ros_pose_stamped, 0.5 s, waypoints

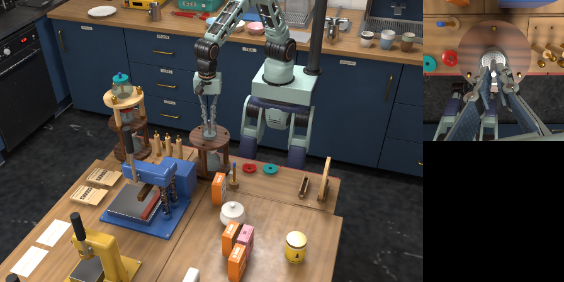R 514 -142 245, 0 0 -100, 28 -96 0, 10. Base. Camera 1775 402 1172, -74 -31 -60, -37 93 -3
pose: {position: {x: 0.5137, y: -0.1422, z: 0.2453}, orientation: {x: -0.990, y: -0.140, z: -0.002, w: 0.001}}
gripper: {position: 0.0104}
base: {forward: 0.0000, left: 0.0000, turn_left: 0.000}

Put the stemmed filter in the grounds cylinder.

pose: {position: {x: 0.5138, y: -0.1421, z: 0.2434}, orientation: {x: -0.990, y: -0.140, z: -0.003, w: 0.001}}
gripper: {position: 0.0003}
base: {forward: 0.0000, left: 0.0001, turn_left: 0.000}
